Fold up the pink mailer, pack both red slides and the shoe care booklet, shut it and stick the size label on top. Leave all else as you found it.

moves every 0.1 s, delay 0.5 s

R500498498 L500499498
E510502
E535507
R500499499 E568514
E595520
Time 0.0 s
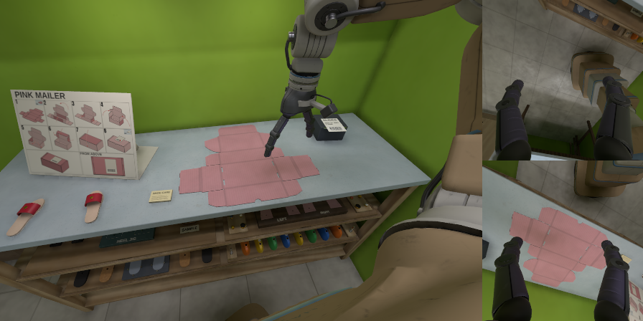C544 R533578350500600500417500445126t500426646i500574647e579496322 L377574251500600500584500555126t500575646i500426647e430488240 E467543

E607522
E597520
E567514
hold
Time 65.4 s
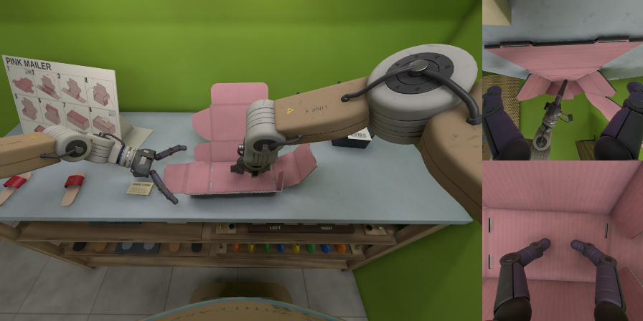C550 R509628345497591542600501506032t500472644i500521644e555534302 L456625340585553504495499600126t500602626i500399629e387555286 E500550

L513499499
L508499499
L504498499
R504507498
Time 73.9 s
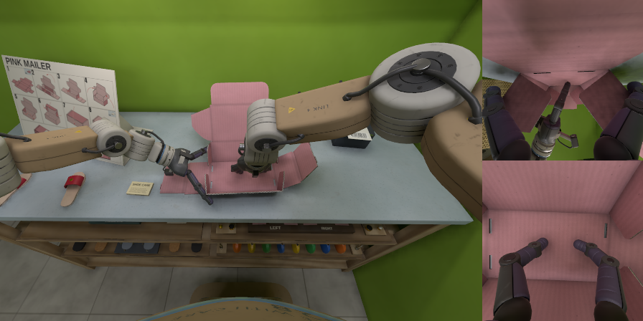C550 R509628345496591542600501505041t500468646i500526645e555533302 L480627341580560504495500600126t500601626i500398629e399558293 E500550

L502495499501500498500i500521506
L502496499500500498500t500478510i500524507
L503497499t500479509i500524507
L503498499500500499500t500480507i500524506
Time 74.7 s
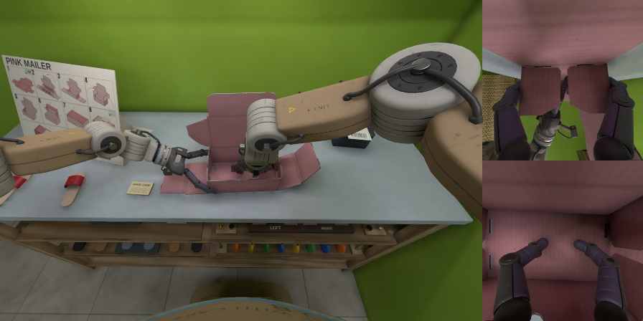C550 R510628345497591542600501505041t500469646i500526645e555533302 L480624341583555504495500600123t500573644i500433647e397558292 E500550

R509484496 Lt500497501i500505502
R511468497 Lt500499501i500503502
R515459495500501500500t500499500i500502501 Lt500500501i500502501
R522461495500501501500 Lt500500501i500502501
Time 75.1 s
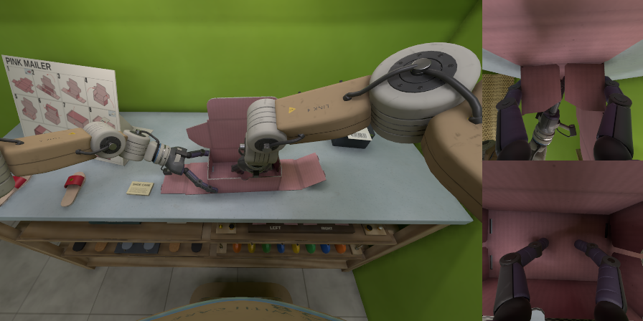C550 R510628344497591541600501506041t500469646i500527645e555533302 L480624341584554505495500600120t500569647i500433648e396558291 E500550

R529469497500500503500i500501500 Lt500499500i500501500
R537484499499500506500 Lt500495501i500506502
R541500500499500508500 Lt500492502i500512503
R528521500499500506500
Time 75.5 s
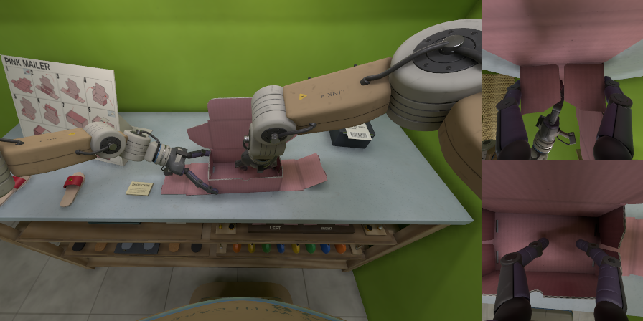C551 R513619343498591541600500506044t500469646i500530646e558528302 L480624341584554504495500600125t500571647i500430648e396558291 E500550

R511533499 Li500510503
R498525499 Lt500497501i500506502
R492512498 Lt500498501i500503501
R488502498 Lt500499500i500503501
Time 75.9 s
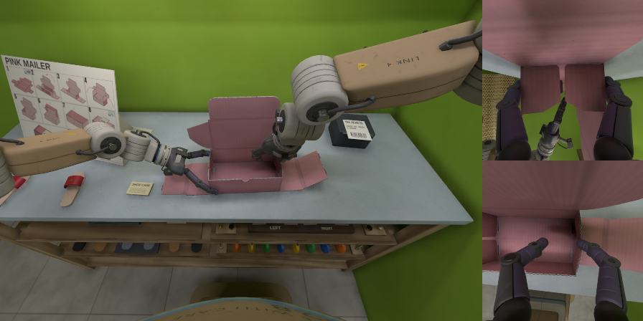C550 R526609342492591541600507505046t500468646i500531647e574519302 L480624341584554504495500600126t500572646i500429647e396558291 E500550

R486500497500500499500 Lt500499500i500502500
R486499498500500498500 Lt500499500i500501500
R487499498500500497500
R492499498 Lt500500501i500500501
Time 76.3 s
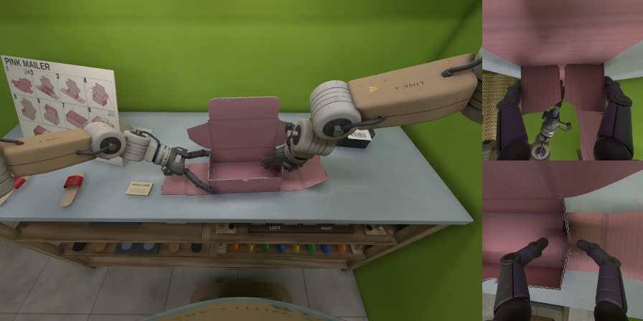C551 R530620342489591540599510505046t500468646i500531646e582527302 L480624340584554504495500600123t500571647i500431648e396558291 E500550

R499496499501500500500
R511480501501500503500i500498500 Li500501500
R520463502500500505500i500499500 Lt500497500i500504501
R523453503499500506500 Lt500494502i500510503
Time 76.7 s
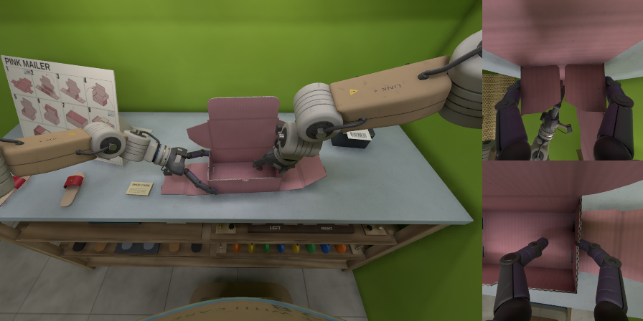C550 R524621342491591540600508505047t500468646i500532646e576528303 L480624340584554504495500600125t500572646i500430647e396558291 E500550

R524454504499500507500e538474486 Lt500492502i500512503
R533465505500500508500 Lt500496501i500508502
R543475506500500509500 Lt500497501i500505502
R541485504499500509500 Lt500499500i500503501
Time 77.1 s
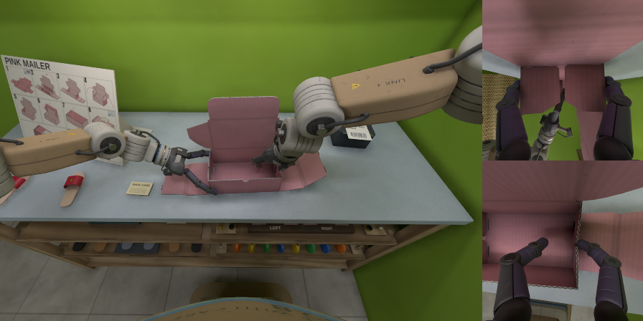C551 R525616342490591540599509505046t500468646i500531646e576526303 L480624340584554504495500600126t500573646i500428647e396558291 E500550

R529490503499500506500 Li500502501
R514495501500500503500 Li500502501
Lt500499500i500501500
hold
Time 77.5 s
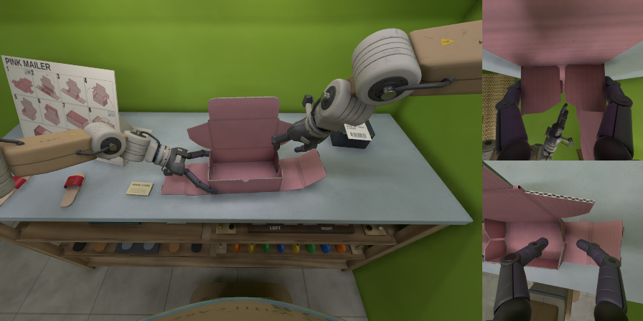C550 R537599345480589540598520505046t500468646i500531646e594516297 L480624340584554504495500600123t500571646i500431647e396558291 E500550

Li500501500
hold
Lt500500501
R500498498 Li500501501
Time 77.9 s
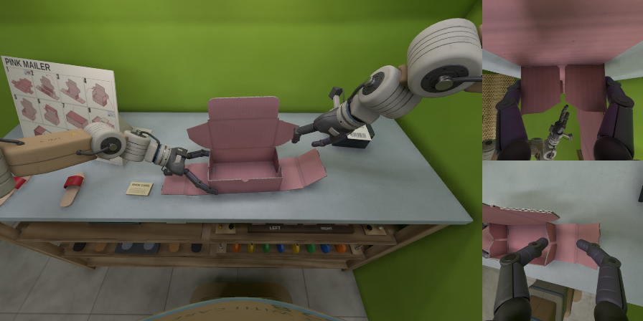C550 R547596346473588540596528505046t500468646i500531646e609517290 L480624341584554504495500600125t500572646i500430647e396558291 E500550

hold
hold
hold
R511504499499500504500t500506500i500494500 Lt500496501i500505501
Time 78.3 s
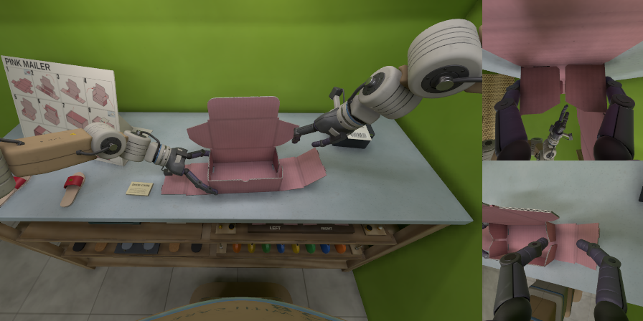C550 R547596346473588540596528505046t500468646i500531646e609517290 L480624341584554504495500600126t500572646i500429647e396558291 E500550

R523510499497499509500t500502500i500498500 Li500506502
R535516499496499514500t500507498i500490498
R540520499496498517500t500505500i500495500 Li500504501
R538525499496498520500 Lt500499501i500503501
R528528499497499521500t500503501i500497501 Li500502500
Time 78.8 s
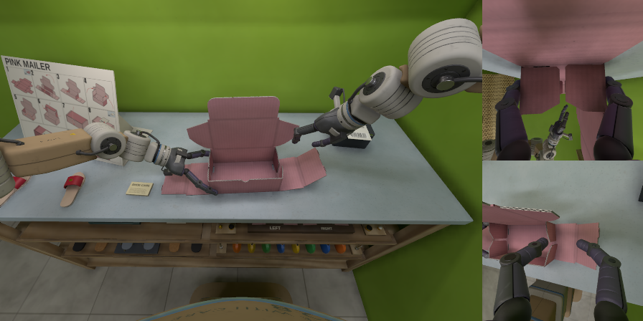C550 R547596346472588540596528505046t500468646i500531646e609517290 L480624341584554504495500600126t500574646i500428647e396558291 E500550

R507533499498499519500t500502500i500497500 Lt500499500i500501500
R486532498499500514500t500508498i500488497
R481523498500500508500t500503499i500496499
R486512498t500508498i500489497 Li500501501
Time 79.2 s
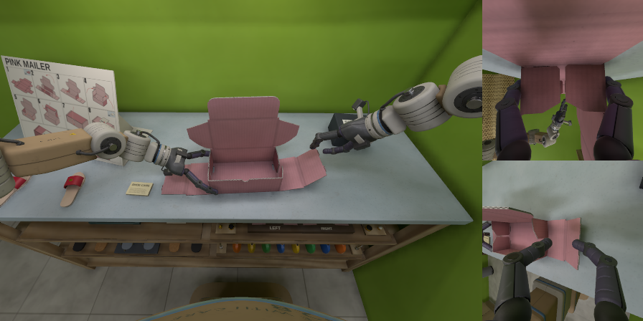C550 R561604346454582534588548504031t500476645i500523646e623527281 L480624341584555504495500600125t500572646i500430647e396558291 E500550

R493503498t500498501i500505502
R497500498i500505502
hold
hold
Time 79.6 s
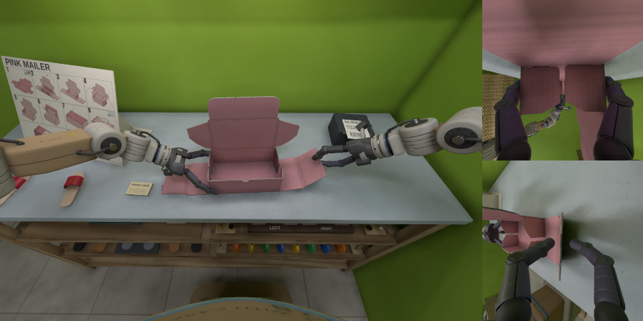C550 R562617345435570530574567503019t500481645i500517645e628540277 L479624341584555504495500600126t500572646i500429647e395558291 E500550

Li500502500
hold
R498498499
Li500501501
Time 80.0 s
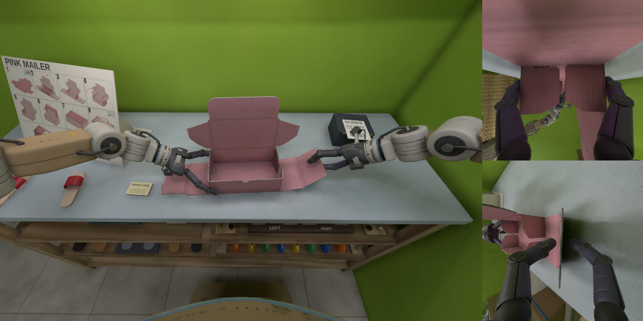C550 R560619345434569531573568504021t500481646i500518646e627543278 L480624341584555504495500600126t500572646i500428647e396558291 E500550

hold
hold
hold
Rt500504500i500495500
R499497498500501500500
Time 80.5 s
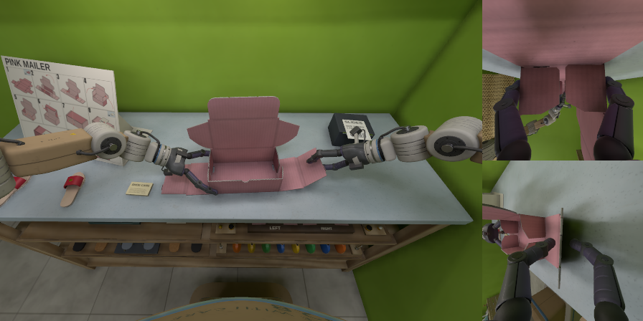C550 R559619345434569531573568504023t500480646i500519647e627543278 L480624341584555504495500600126t500572646i500429646e396558291 E500550

Rt500504500i500495500
R500498498t500504500i500495500
Rt500504500i500495500
R498498499500500498500t500504500i500495500
R492491499500500488500t500504500i500495500e490483513
R485483498501500477500t500504500i500495500e481469521
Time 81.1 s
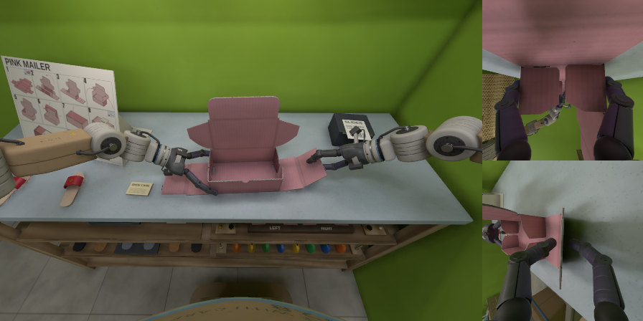C550 R559619345434569531573568503017t500483646i500517647e627543278 L480624341584554504495500600126t500572646i500427646e396558291 E500550

R480479497501500471500t500504500i500494500e468462530
R476478497501500469500t500504500i500498499
R472476498501500470500t500502499i500495498
R468474498502500471500t500507496i500487493
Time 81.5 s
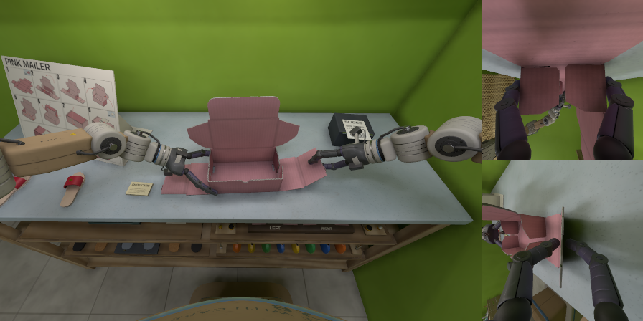C550 R559619345435569531573568503007t500488646i500511647e627543278 L480624341584555504495500600126t500572646i500427646e396558291 E500550

R464475497501500477500t500511494i500478489
R461479497501500483500t500514493i500477488
R460485496500500487500
R461491496500500490500i500479489
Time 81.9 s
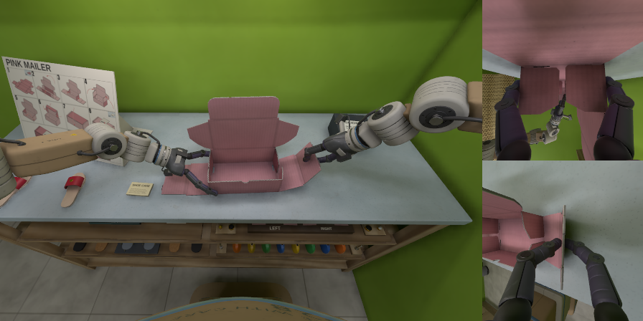C550 R552613345464588532593537504000t500491646i500508648e615529288 L480625341584554504495500600126t500573646i500427646e396559291 E500550

R470496497500500493500
R486499497
R513500499500500505500
R536501500500500512500
